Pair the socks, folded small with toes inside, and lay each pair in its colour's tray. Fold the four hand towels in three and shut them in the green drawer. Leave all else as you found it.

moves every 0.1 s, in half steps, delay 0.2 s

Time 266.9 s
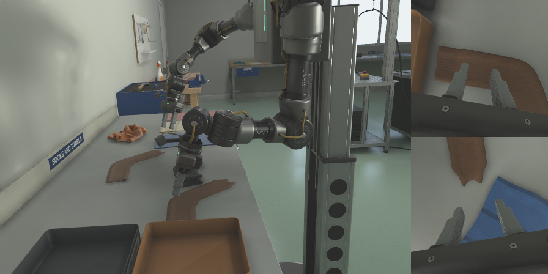C516 R449601651475594476430500571050e507495693 L472605477467594499497500600034e561569500

R492508460498498504500
R488510438496496508500
R487512416494496512500e488538478
R487514398492496514500e492552474
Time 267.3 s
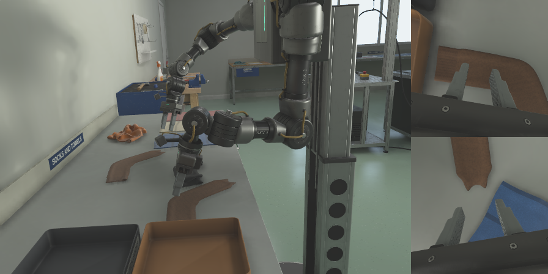C516 R448602646473593475429499571050e506497691 L472605477467594499497500600034e561569500

R491514380490498514500e494564468
R493510364488500516500e496572462
R497504354484504518500e502580458
R503496348482510518500e512590452
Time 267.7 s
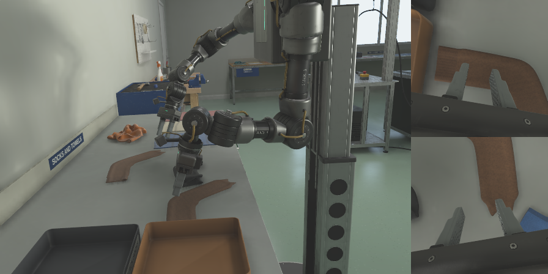C516 R445605624466588468428497570050e504506686 L472605477467594499497500600034e561569500

R507488352478516516500e522596448
R513480360476522512500e532600444
R517476378476528510500e544602442
R519472398478536506500e558602438
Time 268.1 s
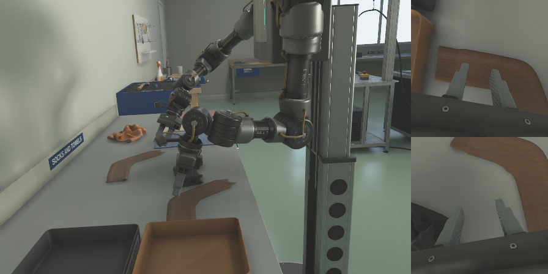C516 R445604594453579460434499575050e506524676 L472605477467594499497500600034e561569500

R523472424478542500500e572600437
R524476452480548494500e582594437
R530484480482552488500e592586437
R536494504484554482500e598576437
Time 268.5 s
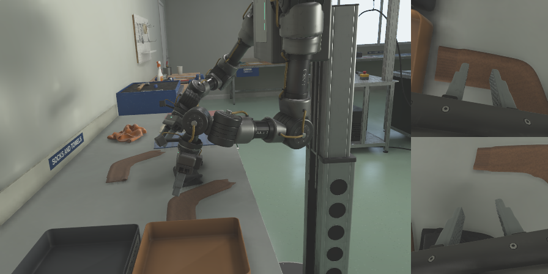C516 R450598575442572463456511589050e516544664 L472605477467594499497500600034e561569500

R544506526486554476500e602564441
R552516542490554472500e602552443
R560524552492550470500e598540449
R568528556494548470500e594530453
